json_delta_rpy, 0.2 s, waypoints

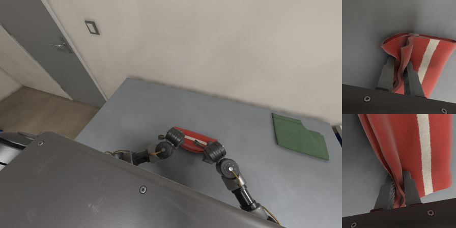R 418 -96 819, 31 -1 -95, 95 -1 31, 16. L 425 93 819, 31 0 -95, 95 -1 31, 17. Base. Head 20 54. Camera 118 25 1553, 55 20 -81, 34 -94 0

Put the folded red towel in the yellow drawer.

{"right": {"position": {"x": 5.7, "y": -0.7, "z": 0.3}, "rotation": {"roll": 0.0, "pitch": -1.6, "yaw": 0.0}, "grip": 0.08}, "left": {"position": {"x": 5.3, "y": 0.4, "z": 0.5}, "rotation": {"roll": 0.0, "pitch": -0.6, "yaw": 0.0}, "grip": 0.09}, "base": {"forward": 0.3, "left": 0.0, "turn_left": 0.0}, "head": {"pan": -0.2, "tilt": 0.0}}
